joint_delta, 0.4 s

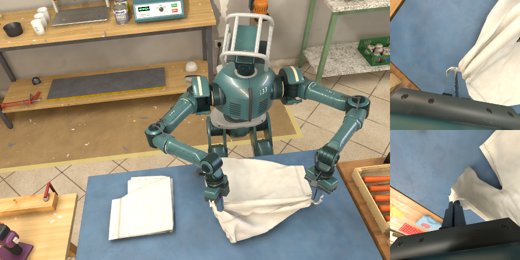R joints 95 41 -82 86 -95 85 -13, 575 -202 184, 28 10 -95, -82 54 -19, 2. L joints 103 38 -101 86 -84 77 -10, 563 178 151, 20 -9 -98, -83 -54 -12, 4. Torso joints 327. Base. Camera 1229 -295 1289, -70 2 -72, 10 99 -6

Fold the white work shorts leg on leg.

R514554516598532529390498 L529551499593519509382496 B500500500
